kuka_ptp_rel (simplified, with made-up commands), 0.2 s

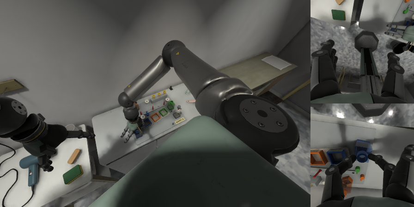R joints 88 27 -124 108 -57 -12 78, 423 -141 97, -1 0 -100, 0 100 0, 28, tips 0 -24 145, 23 100 132, 0 22 146, -23 100 132. L joints 122 33 -107 131 -73 21 -83, 391 125 380, 0 0 -100, 0 -100 0, 126, tips 0 76 145, 23 -74 147, 0 -74 147, -23 -74 147. Torso joints 881. Base. Head -39 53. Camera 113 -47 800, 46 -38 -80, -63 -78 0

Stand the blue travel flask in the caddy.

R: GRIP(26.6)
R: SET_thumb({thumb_x 0.0, thumb_y -3.6, thumb_z -0.4})
R: SET_middle({middle_x 0.0, middle_y 2.3, middle_z 0.1})
